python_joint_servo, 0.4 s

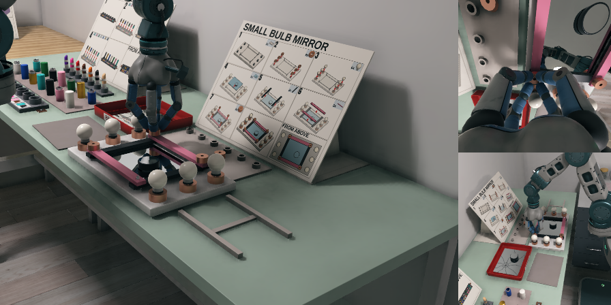R joints -19 29 22 118 0 40 -153, 554 -8 73, 0 0 -100, -79 61 0, 15, tips 0 -17 158, 16 0 158, 0 17 158, -17 0 158. Torso joints 588. Camera -69 -1047 501, 58 72 -38, 79 -62 4
arm.servo_j([-0.331, 0.507, 0.381, 2.059, 0.004, 0.702, -2.666])
arm.gripper.move(0.015)
arm.move_thumb(0.000, -0.017, 0.158)
arm.move_index(0.016, 0.000, 0.158)
arm.move_middle(0.000, 0.017, 0.158)
arm.move_ring(-0.017, 0.000, 0.158)
torso.move(0.588)

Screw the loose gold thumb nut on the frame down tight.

arm.servo_j([-0.360, 0.547, 0.414, 2.046, 0.006, 0.683, -2.365])
arm.gripper.move(0.014)
arm.move_index(0.017, 0.000, 0.157)
